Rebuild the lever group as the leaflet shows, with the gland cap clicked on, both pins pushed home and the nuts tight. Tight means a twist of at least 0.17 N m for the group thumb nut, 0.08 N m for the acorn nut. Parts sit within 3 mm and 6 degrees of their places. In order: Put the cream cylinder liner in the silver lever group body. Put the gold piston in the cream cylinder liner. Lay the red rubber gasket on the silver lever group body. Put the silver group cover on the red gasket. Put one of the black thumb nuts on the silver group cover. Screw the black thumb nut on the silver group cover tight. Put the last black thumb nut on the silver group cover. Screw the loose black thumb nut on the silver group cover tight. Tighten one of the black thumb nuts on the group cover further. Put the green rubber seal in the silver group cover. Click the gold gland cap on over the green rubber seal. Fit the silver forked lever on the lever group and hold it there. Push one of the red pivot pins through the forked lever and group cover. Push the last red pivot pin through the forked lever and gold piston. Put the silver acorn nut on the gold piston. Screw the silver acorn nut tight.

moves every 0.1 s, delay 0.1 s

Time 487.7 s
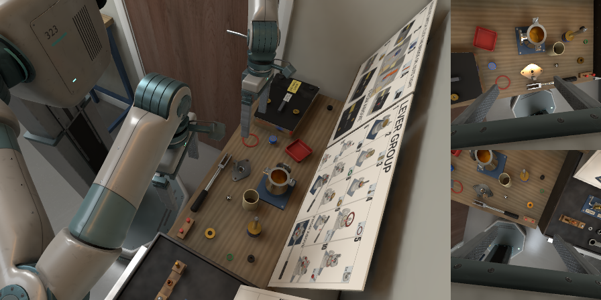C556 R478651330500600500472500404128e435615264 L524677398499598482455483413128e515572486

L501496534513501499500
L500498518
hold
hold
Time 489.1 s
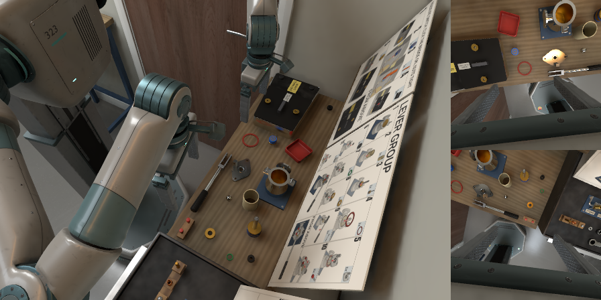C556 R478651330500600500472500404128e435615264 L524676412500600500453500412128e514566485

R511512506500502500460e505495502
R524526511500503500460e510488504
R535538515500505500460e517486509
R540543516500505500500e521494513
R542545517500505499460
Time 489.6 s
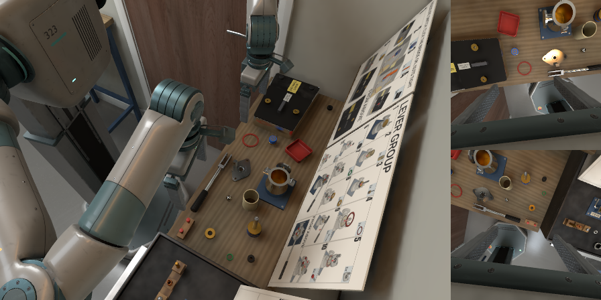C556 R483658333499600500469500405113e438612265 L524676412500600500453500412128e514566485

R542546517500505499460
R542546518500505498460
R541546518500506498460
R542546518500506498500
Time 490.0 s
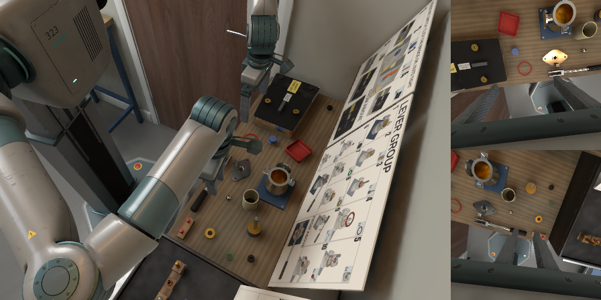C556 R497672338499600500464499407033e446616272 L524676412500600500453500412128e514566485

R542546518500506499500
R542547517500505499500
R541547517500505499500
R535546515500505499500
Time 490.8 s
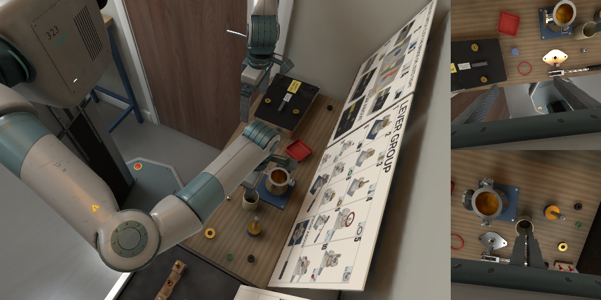C556 R521702348499600500453500412005e459630290 L525677412500600500453500412128e514566485

hold
hold
hold
hold
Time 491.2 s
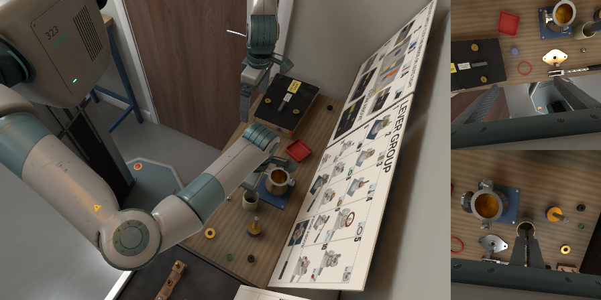C556 R522703348500600500453500412005e459631290 L524676412500600500453500412128e514566485

hold
R499498501
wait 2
R499515500
R499531500
R498538500
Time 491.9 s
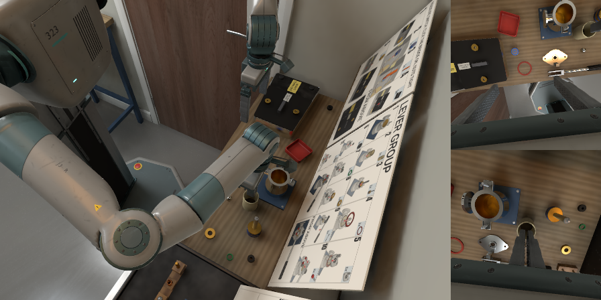C556 R522705348500600500453500412005e459632290 L524676412500600500453500412128e514566485

R499532500
R499519499
hold
R499502500
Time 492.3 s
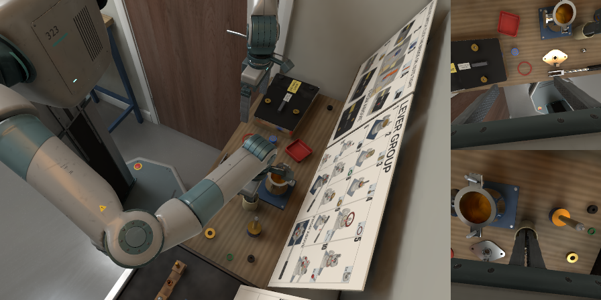C556 R522715348500600500453500412005e458637292 L524676412500600500453500412128e514566485

R499500500500500500517
hold
hold
hold
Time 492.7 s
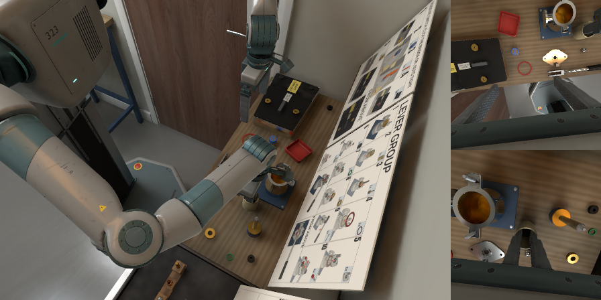C556 R522715348500600500453500412018e458637292 L524676412500600500453500412128e514566485

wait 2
R499481500
R499462500
R499444500
R499438501
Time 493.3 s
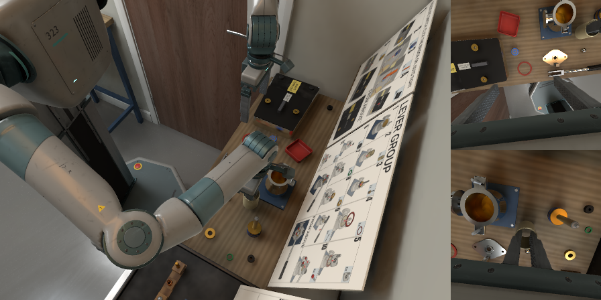C556 R522709348500600500453500412018e458635292 L524677412500600500453500412128e514566485

R502437503
R509439507
R522451515
R535466523
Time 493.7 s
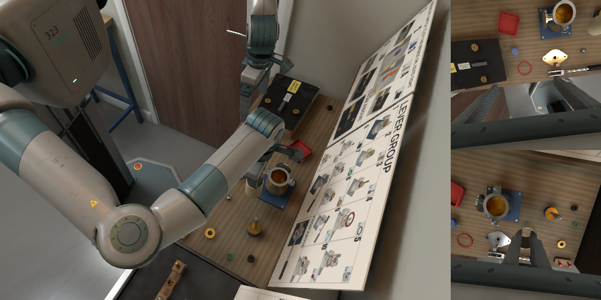C556 R524689349500600500453500412018e461625290 L524676412500600500453500412128e514566485

R545482530
R548494533
R541508528
R531519521
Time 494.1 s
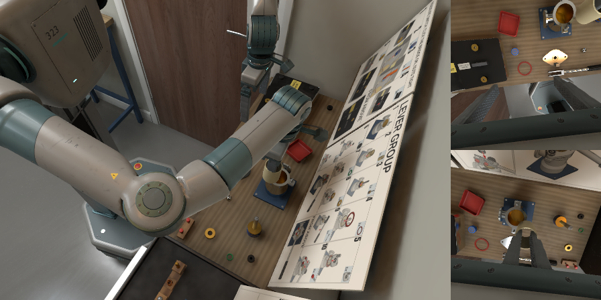C556 R538683358499600500453500412018e470619302 L525677412500600500453500412128e514566485

R517518511
R507512505
hold
hold
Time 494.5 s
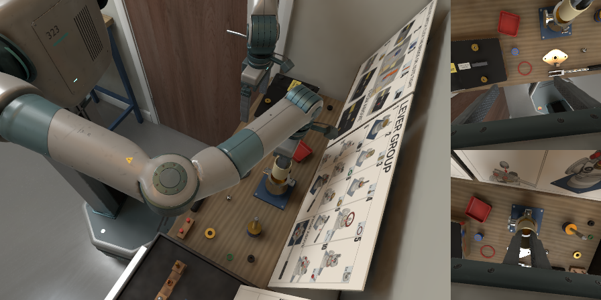C556 R544688363499600500453500412018e475620312 L524676412500600500453500412128e514566485

R499499500
hold
R499502499
R499508499
R499512498
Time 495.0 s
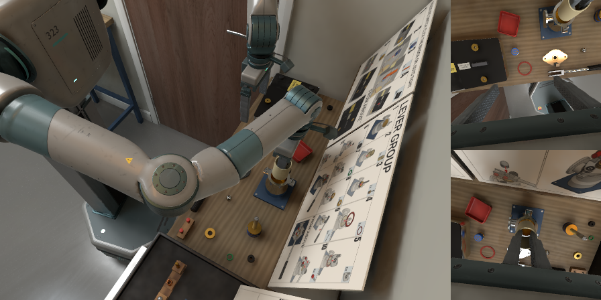C556 R544689363500600500453500412018e475621312 L524676412500600500453500412128e514566485

R499512499
R499510500
R498509500
R498507500
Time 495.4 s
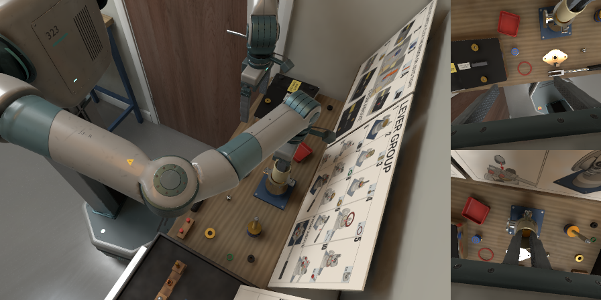C556 R544693362500600500453500412018e475623312 L524676412500600500453500412128e514566485

hold
hold
hold
hold
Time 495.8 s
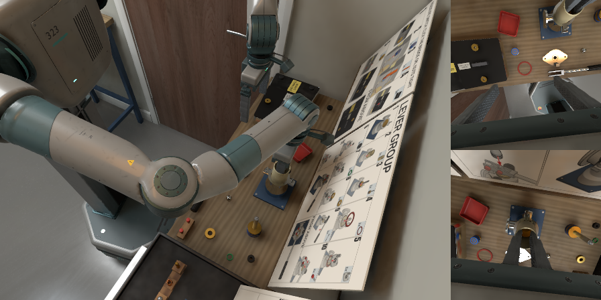C556 R544695362500600500453500412018e474624313 L524676412500600500453500412128e514566485

hold
hold
hold
R498499499
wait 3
R499504499
R499511499
R499523499
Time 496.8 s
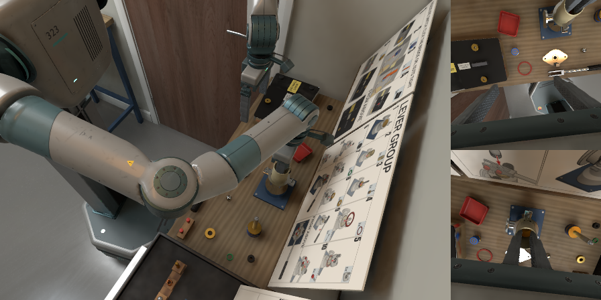C556 R544695362500600500453500412018e474624312 L524676412500600500453500412128e514566485

R499531500
R499531499
R499525499
R499516499
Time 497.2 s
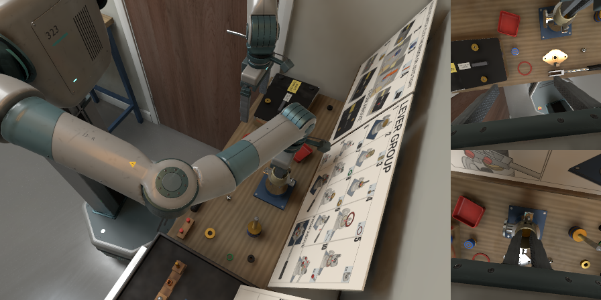C556 R544704362500600500453500412018e474628314 L524676412500600500453500412128e514566485

R499510499
hold
hold
hold
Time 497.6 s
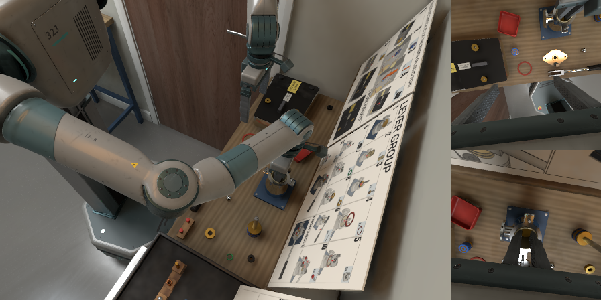C556 R544708362500600500453500412018e473630315 L524676412500600500453500412128e514566485

R499500499500500500491
R499500499500500500491
hold
hold
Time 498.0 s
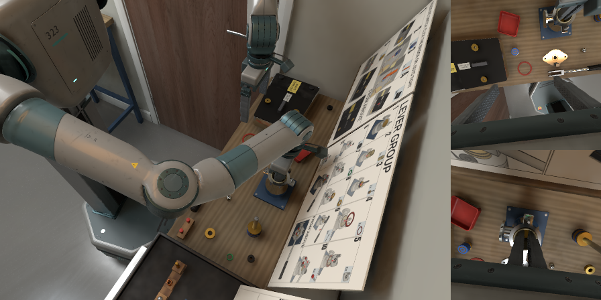C556 R544709362500600500453500412009e473631315 L524677412500600500453500412128e514566485

hold
R498498500
R498498500500500500503
R499499500500500500503
R499499500500500500495
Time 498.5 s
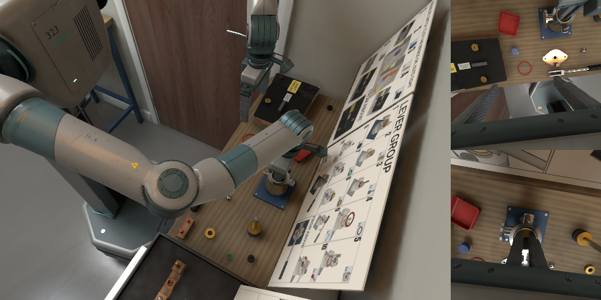C556 R544708362500600500453500412012e473631315 L524676412500600500453500412128e514566485

hold
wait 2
R498477500
R497458497499500498500e501484491
R489450484496500493500
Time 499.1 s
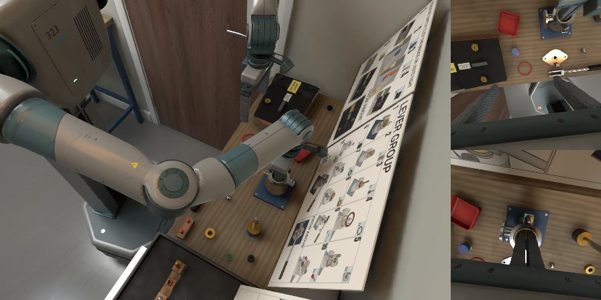C556 R544708362499600500453500412003e473630315 L524676412500600500453500412128e514566485

R477459468493500487500
R466474453490500482500
R459486445489500480527
R456493441489500479500
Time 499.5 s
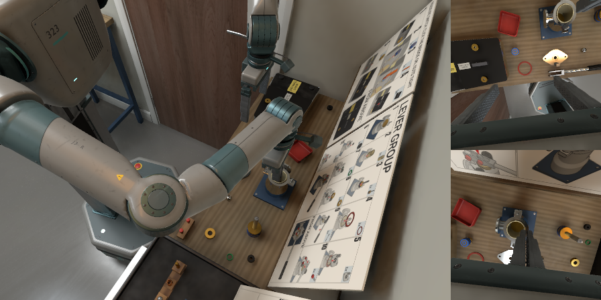C556 R539694354512599494453500412003e468624301 L524677412500600500453500412128e514566485

R456498441489500479500
R462503445490500481500
R471508452491500483500
R482507467493500488500
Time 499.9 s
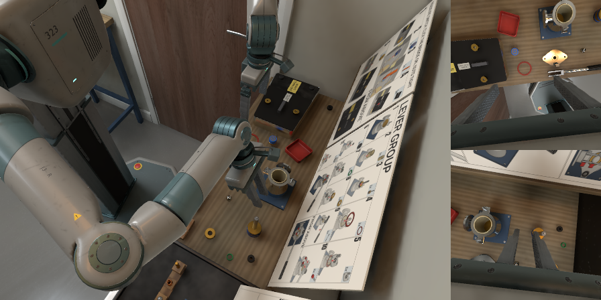C556 R526693335535592482453500412030e452625279 L524676412500600500453500412128e514566485

hold
hold
hold
hold
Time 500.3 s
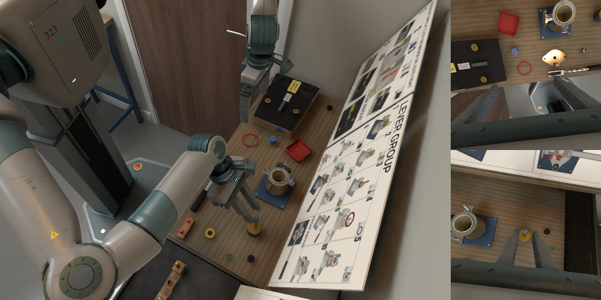C556 R522695327545586477453500412030e444627273 L524676412500600500453500412128e514566485

hold
hold
R502504498504500507500 L499499500
R505509497507500513500
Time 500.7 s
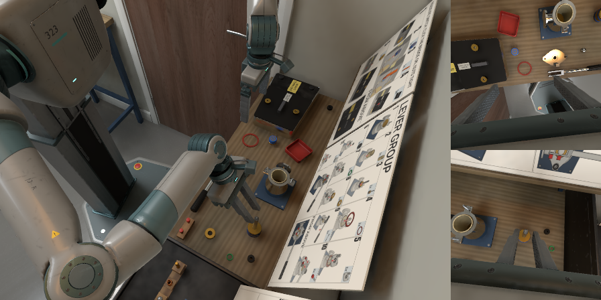C556 R522695327544587476453500412030e444627273 L524676412500600500453500412128e514566485

R507514496510500518500
R506516497511500520500
R504516498511500520500
R502517499511500520500
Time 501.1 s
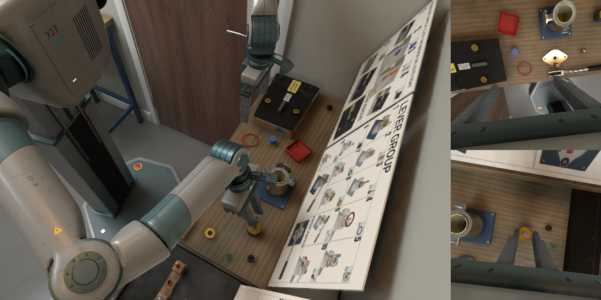C556 R524699325526595486453500412030e446625275 L525677412500600500453500412128e514566485

R499517501511500520500
R498516501511501519500
R497511502508500514500
hold
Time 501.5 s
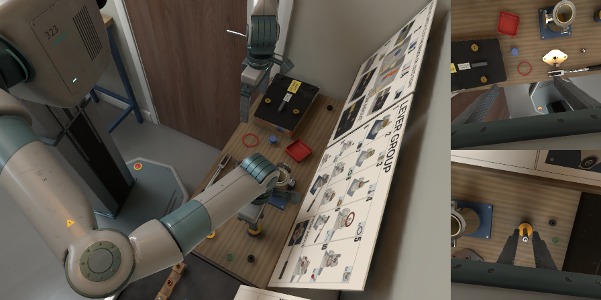C556 R524705325504600498453500412030e451626279 L524676412500600500453500412128e514566485

hold
hold
hold
R499499500500501500470
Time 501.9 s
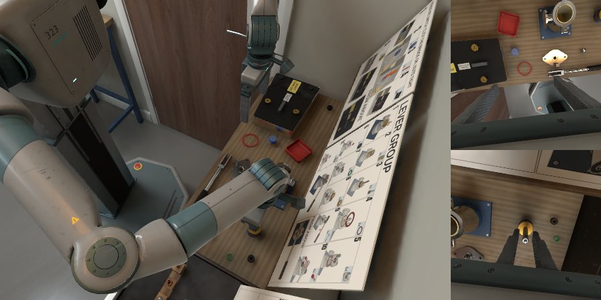C556 R524706325500600500453500412030e452626281 L524676412500600500453500412128e514566485

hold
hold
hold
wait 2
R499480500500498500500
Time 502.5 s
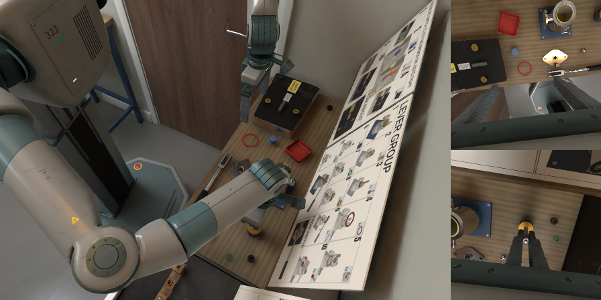C556 R524706326500600500452500412012e452626281 L524677412500600500453500412128e514566485

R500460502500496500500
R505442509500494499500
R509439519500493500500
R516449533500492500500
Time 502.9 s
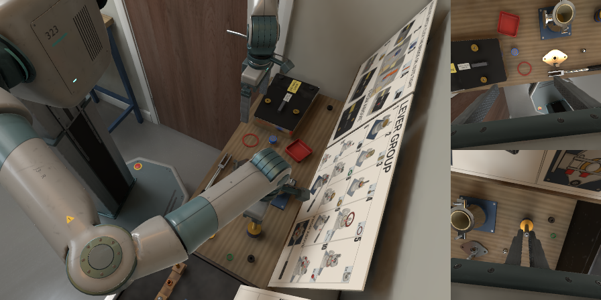C556 R525692327500600500457500410014e454619280 L524676412500600500453500412128e514566485

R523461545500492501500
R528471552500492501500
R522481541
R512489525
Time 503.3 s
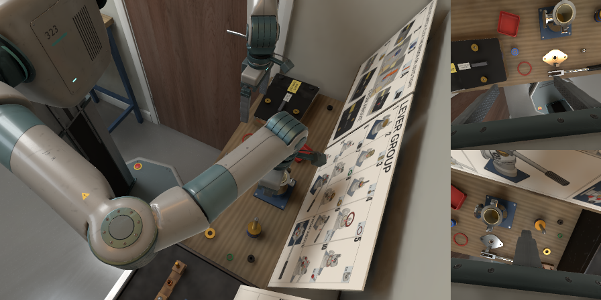C556 R532682340499600500464500407000e462614288 L525677412500600500453500412128e514566485

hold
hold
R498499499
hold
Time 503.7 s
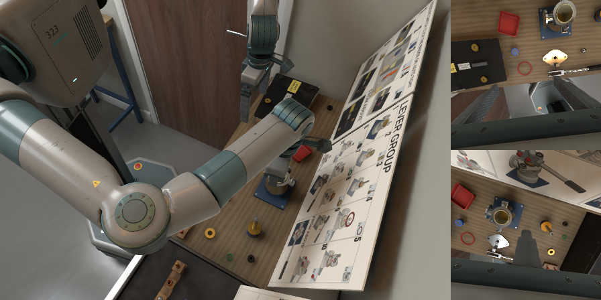C556 R534680344499600500466500406000e466613293 L524676412500600500453500412128e514566485

hold
R492506492497502493530
R484512483494504486500
R477517474492506480500
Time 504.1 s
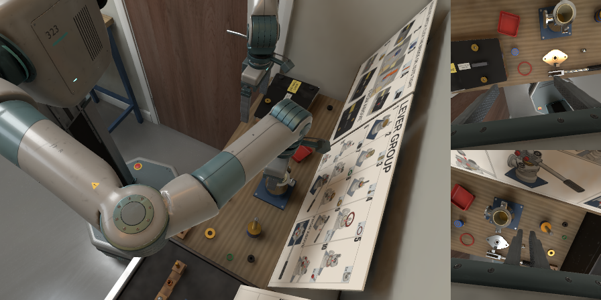C556 R534681343502600498465499406029e466613292 L525677412500600500453500412128e514566485

R475518472492506478500
R475519472491506478500
R476519473491506478500
R481521474490506479500
